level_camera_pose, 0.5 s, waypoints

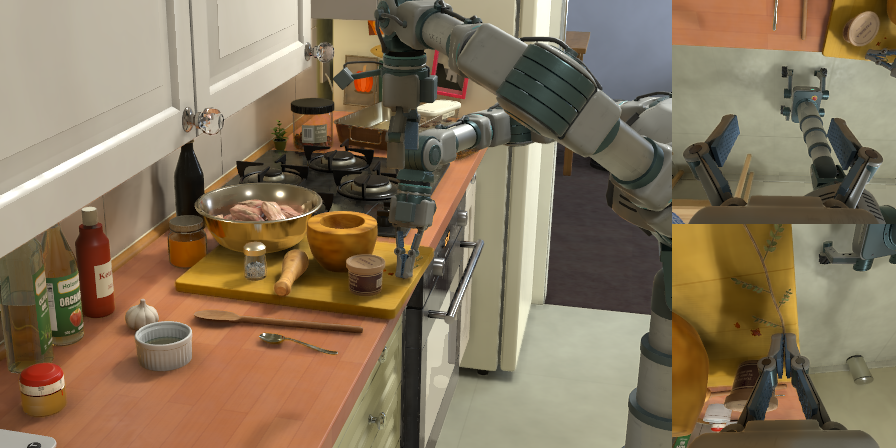R 123 704 1719, -12 95 -29, 92 0 -40, 1. L 99 415 1459, 0 100 0, 26 0 96, 96. Base. Camera 741, 0 34 94, 100 1 0
R531676680488595471592500460001 L525604615500600500526500596096 B500500500

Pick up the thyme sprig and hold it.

R535676683494595469598499481000
